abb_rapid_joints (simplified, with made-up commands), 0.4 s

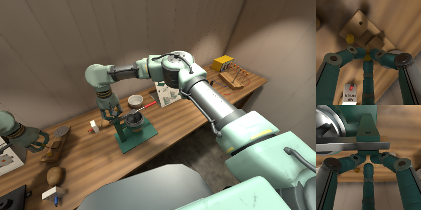R joints 95 -1 -102 73 123 -92 23, 535 83 213, 5 4 -100, 23 97 6, 10, tips 0 -13 147, 11 6 146, -11 6 146. L joints 76 60 -91 82 100 -82 -63, 542 457 109, 15 7 -99, 36 92 12, 9, tips 0 11 146, 11 -7 146, -11 -7 146. Torso joints 463. Base. Head -17 45. Camera 105 -20 680, 67 -21 -71, -29 -96 0
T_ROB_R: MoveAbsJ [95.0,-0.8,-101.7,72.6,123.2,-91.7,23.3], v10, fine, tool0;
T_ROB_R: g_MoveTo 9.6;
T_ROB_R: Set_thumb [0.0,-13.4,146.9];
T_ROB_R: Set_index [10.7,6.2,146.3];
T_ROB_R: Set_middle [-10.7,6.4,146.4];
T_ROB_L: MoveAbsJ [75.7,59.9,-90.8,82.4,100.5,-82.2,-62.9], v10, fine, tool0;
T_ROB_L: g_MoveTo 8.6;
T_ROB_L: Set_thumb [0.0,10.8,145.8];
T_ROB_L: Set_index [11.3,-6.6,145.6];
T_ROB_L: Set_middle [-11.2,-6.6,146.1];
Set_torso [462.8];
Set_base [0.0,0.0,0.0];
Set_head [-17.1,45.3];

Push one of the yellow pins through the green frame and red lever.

T_ROB_R: MoveAbsJ [95.0,-0.8,-101.7,72.5,123.2,-91.7,23.4], v10, fine, tool0;
T_ROB_R: g_MoveTo 10.0;
T_ROB_R: Set_index [11.0,6.5,146.5];
T_ROB_R: Set_middle [-11.0,6.7,146.6];
T_ROB_L: MoveAbsJ [73.2,62.5,-90.7,103.3,70.6,-76.7,-37.1], v300, fine, tool0;
T_ROB_L: g_MoveTo 0.0;
T_ROB_L: Set_thumb [0.0,-5.3,136.7];
T_ROB_L: Set_index [-9.7,5.3,131.6];
T_ROB_L: Set_middle [10.8,6.4,131.1];
